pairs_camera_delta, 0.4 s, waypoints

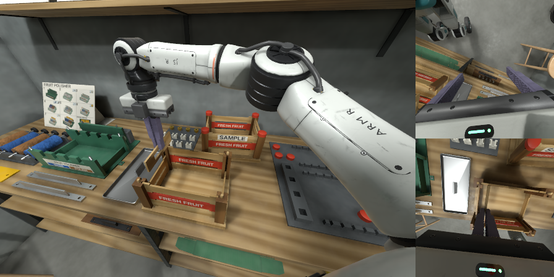R -162 21 463, 1 80 59, 98 12 -17, 5. L -463 137 200, 0 80 60, -94 20 -27, 128. Base. Camera 527, 0 -80 -60

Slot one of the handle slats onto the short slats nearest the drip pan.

R: position x=-35 y=+14 z=+12 rotation rx=+0.6 ry=-0.2 rz=+0.2 grip=-5 | L: position x=+0 y=+0 z=+0 rotation rx=+0.0 ry=+0.1 rz=-0.1 | base forward=+0 left=+0 turn_left=+0.0
